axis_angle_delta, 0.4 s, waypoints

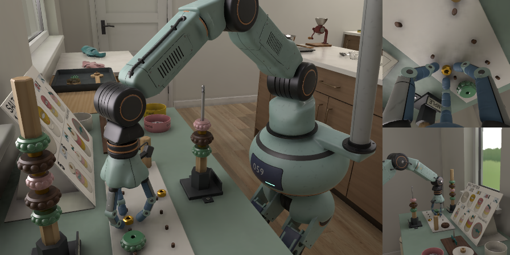R 572 122 26, 0 0 -100, -6 100 0, 33, tips 0 -24 147, 21 12 146, -21 12 147. Camera 765 679 460, -49 -79 -37, -85 53 1

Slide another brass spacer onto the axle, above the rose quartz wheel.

position: 0.0 0.0 -0.5; gripper: 2.7; thumb: 0.0 0.5 0.0; index: -0.4 -0.2 0.0; middle: 0.4 -0.2 0.0
